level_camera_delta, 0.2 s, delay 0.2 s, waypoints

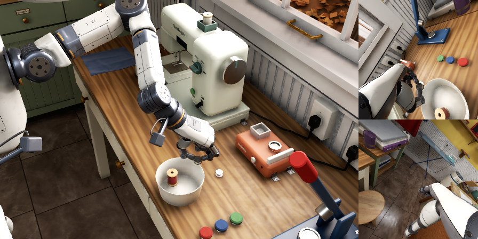R -263 559 291, 0 100 0, 47 0 -88, 96, tips 15 -12 123, 21 106 124, 4 106 125, -13 107 122, -28 104 102. L 49 691 662, 2 99 10, -100 1 9, 6, tips 18 -31 107, 18 -61 108, 6 -44 65, -10 -42 58, -22 -41 53. Camera 799, 0 64 77, 100 0 0

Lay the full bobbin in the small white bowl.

R500500500 L452520478500501501494t501497498i501504498m500500500r501500500l501501501
